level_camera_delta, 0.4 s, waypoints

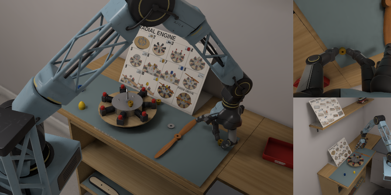R 294 907 977, -3 100 6, -41 -6 91, 18, tips 0 -21 176, 30 122 159, 0 21 178, -30 122 159. Base. Camera 1844, 1 59 81, 100 -1 0

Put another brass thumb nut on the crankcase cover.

R500498500500500500484t500512496i500488510m500482493r500488510 B500500500
